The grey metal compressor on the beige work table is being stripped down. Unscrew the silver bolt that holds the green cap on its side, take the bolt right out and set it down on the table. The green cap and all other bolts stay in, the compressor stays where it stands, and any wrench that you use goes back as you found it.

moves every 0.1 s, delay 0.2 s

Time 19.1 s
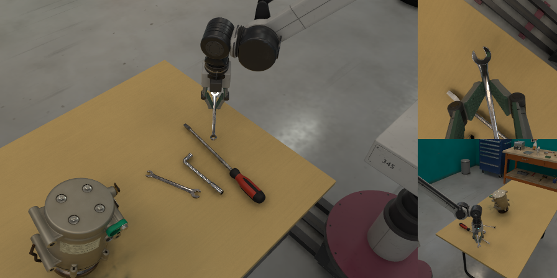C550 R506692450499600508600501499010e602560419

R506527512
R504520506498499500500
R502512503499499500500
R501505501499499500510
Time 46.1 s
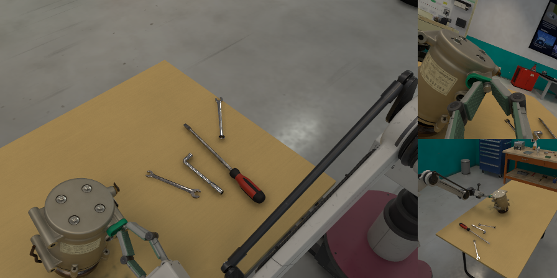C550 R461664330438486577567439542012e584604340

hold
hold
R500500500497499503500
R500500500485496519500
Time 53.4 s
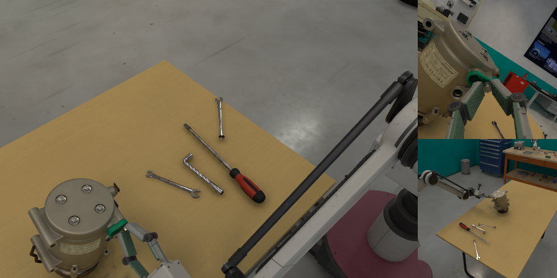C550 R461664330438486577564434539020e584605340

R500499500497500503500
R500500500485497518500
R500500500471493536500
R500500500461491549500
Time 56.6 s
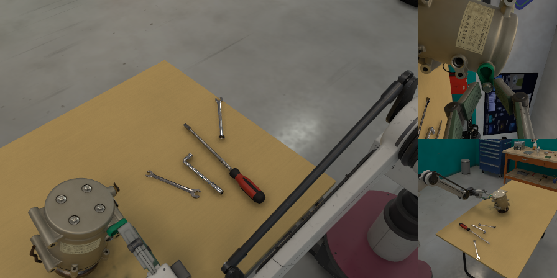C550 R461664330438486577493403477022e584605340

hold
hold
hold
hold
R500500500500500500495
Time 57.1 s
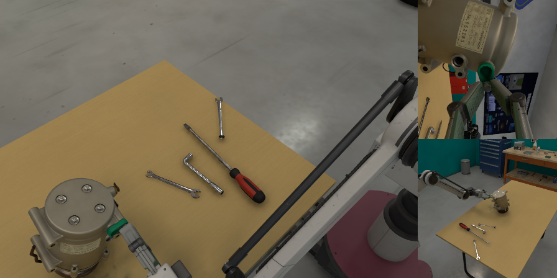C550 R462664330438486577493403477012e584604340

R500500500502501497500
R500500500515503481500
R500500500529506463500
R500500500539509451500
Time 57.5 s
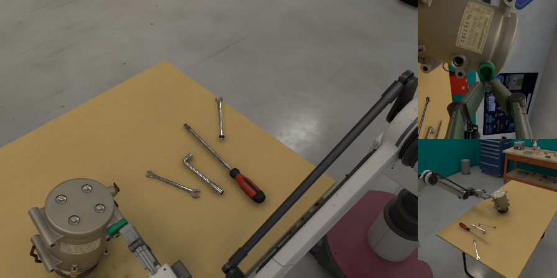C550 R462664330438486578490404475012e584604340

R500500500542510448500
R500500500543510447500
R500500500543509446500
R500500500542509446500
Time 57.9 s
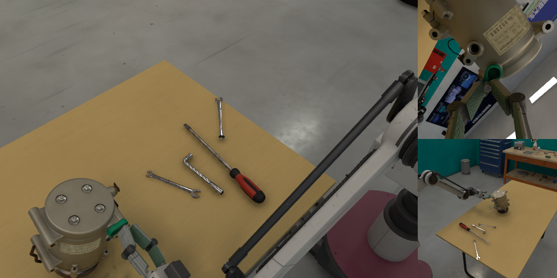C550 R462664330439486578439446442012e584605340

R500500500542510446500
R500500500543510446500
R500500500543510446500
R500500500543509446500
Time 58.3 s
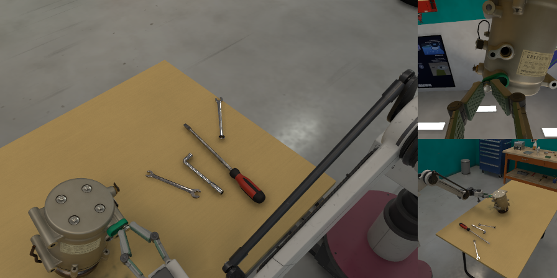C550 R462664330438487578425539447012e584604340

R500500500543509446500
R500500500543509446500
R500500500543510447500
R500500500543510447500
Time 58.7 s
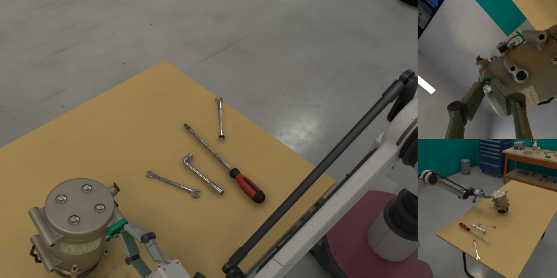C550 R462664330438487577462591486012e585604340

R500500500543510447500
R500500500543509446500
R500500500543509446500
R500500500543509446500
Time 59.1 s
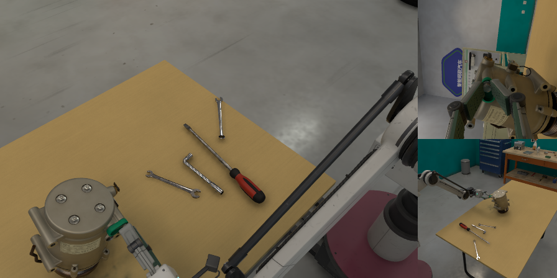C550 R462664330438486578536583543012e584604340

R500501500543510446500
R500501500543510446500
R500500500543509446500
R500500500543509446500
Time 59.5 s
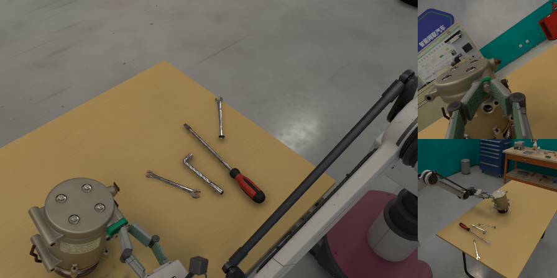C550 R462664330438487578575522563012e584604340

R500500500541509449500
R500500500528506465500
R500500500514503483510
hold
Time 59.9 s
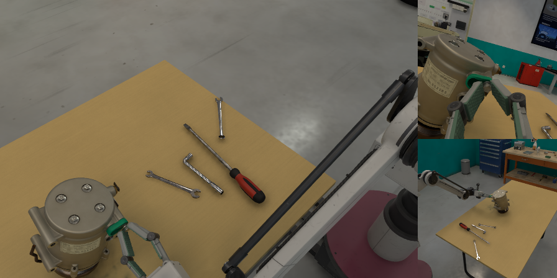C550 R462664330438486578569443544012e584604340

hold
hold
R500500500497499503500
R500500500485497519500
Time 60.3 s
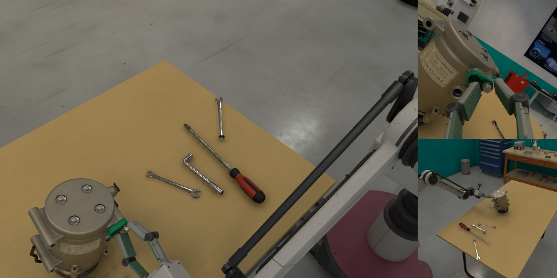C550 R462664330438486578564434539022e584604340

R500500500471494537500
R500500500461491549500
R500500500458490552500
R500500500457490553500
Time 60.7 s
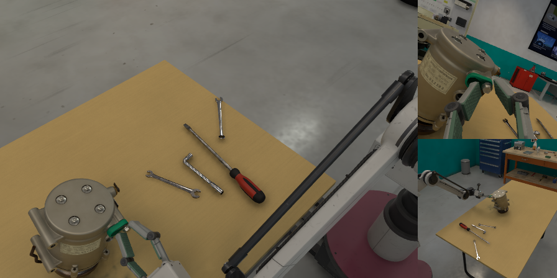C550 R462664330439486578577465554022e584605340

R499500500457491553500
R500500500457491554500
R500500500457491554500
R500500500457490554500
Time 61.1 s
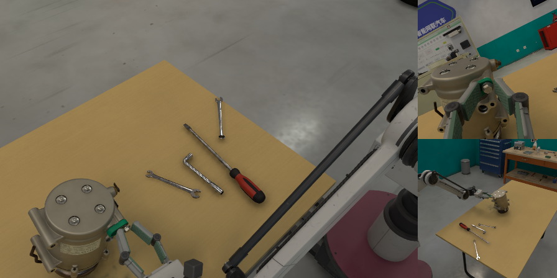C550 R461664330438486578559557557022e584604340

R500500500457490554500
R500500500457491554500
R500500500457491553500
R500500500457490553500
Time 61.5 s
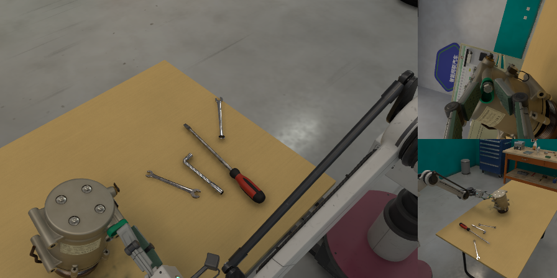C550 R461664330438486578497599516022e584605340

R500500500457490554500
R500500500457490554500
R500500500457491554500
R500500500457491553500
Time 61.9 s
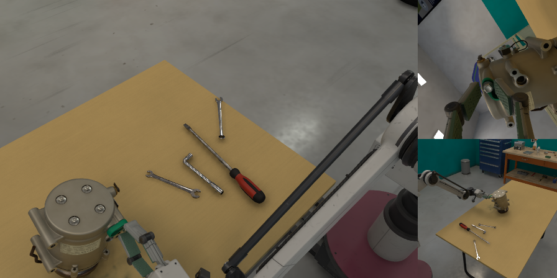C550 R461664330438486577444577469022e584605340

R500500500457490553500
R500500500457490554500
R500500500457490554500
R500500500457491554500
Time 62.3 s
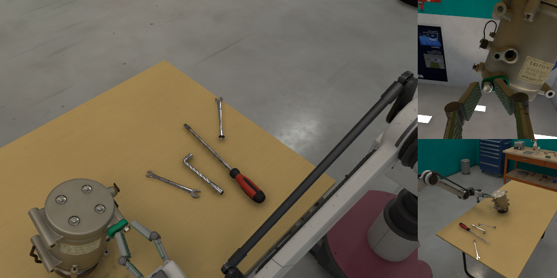C550 R461664330438486578423491437022e584604340

R500500500457490554500
R500500500457490554500
R500500500459491550500
R500500500472494535500
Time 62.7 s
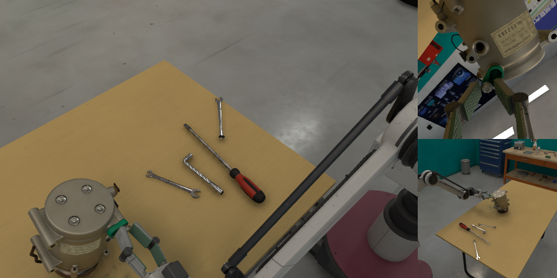C550 R461664330438486578455425451022e584604340

hold
R500500500496499505500
hold
hold
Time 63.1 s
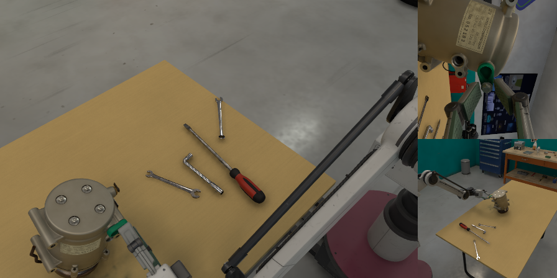C550 R461664330438486578492403477022e584604340

R500501499
R501501498501500500500
hold
R501500499500500500486
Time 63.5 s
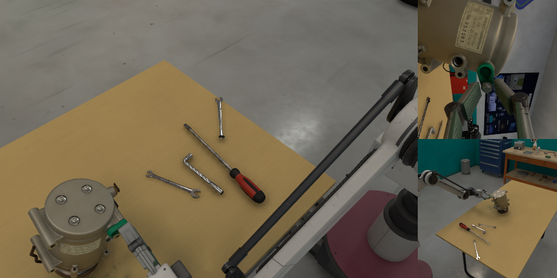C550 R462664330438486577493403477022e584604340

R500500500500500500500
R500500500
R500500500
hold
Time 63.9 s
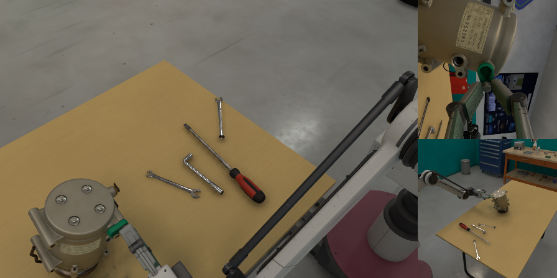C550 R462664330438486577493403477012e584605340

hold
R500500500502501497495
R500500500515503482504
R500500500529506464500
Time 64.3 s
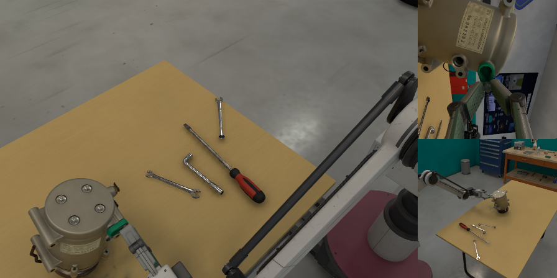C550 R462664330438486578492403476012e584605340

R500500500539509451500
R500500500542510447500
R500500500543510447500
R500500500543510446500
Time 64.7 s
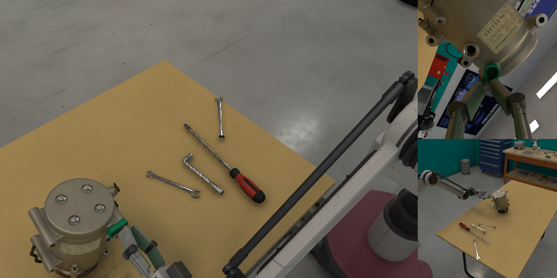C550 R462664330438486578445438445012e584605340

R500500500543510446500
R500500500543510446500
R500500500543510446500
R500500500543510446500
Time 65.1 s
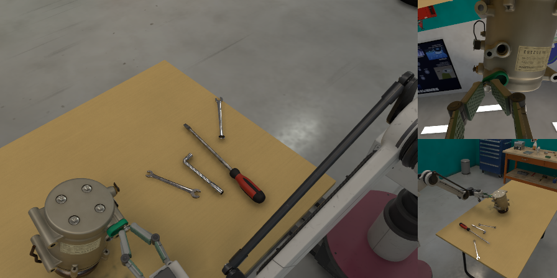C550 R462664330438486577423530444012e584605340

R500500500543510447500
R500500500542510447500
R500501500542510446500
R500500500543510446500
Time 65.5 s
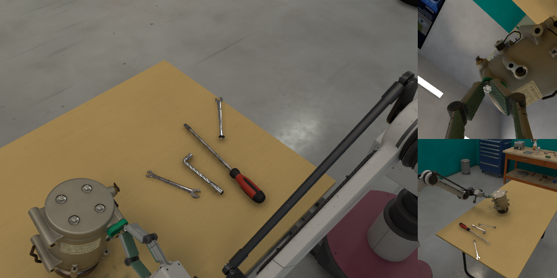C550 R462664330438486577454586480012e584605340

R500500500543509446500
R500500500543509446500
R500500500543510446500
R499500500543510447500
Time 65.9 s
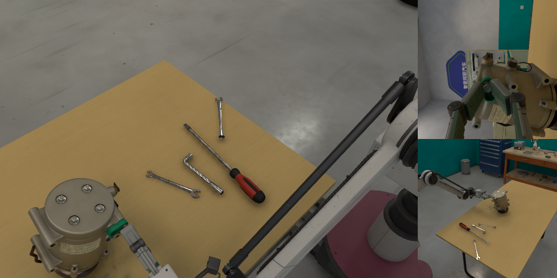C550 R462664330438486577520592532012e585604340

R499500500543510447500
R500500500543510446500
R500501500543510446500
R500500500543509446500
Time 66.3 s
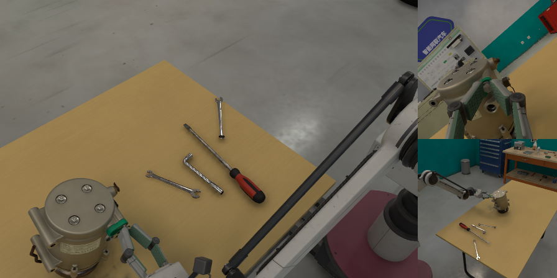C550 R462664330439486578575522563012e584605340

R500500500543509446500
R500500500540509449500
R500500500528506465500
R500500500514503483510
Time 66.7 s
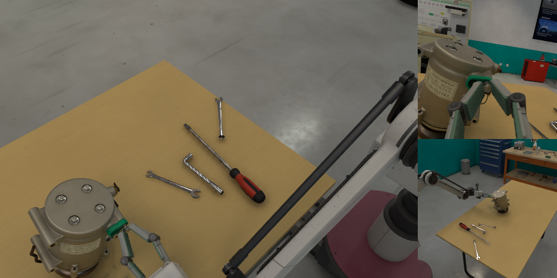C550 R462664330438486577572450548012e584604340

hold
hold
hold
R500500500497500503500
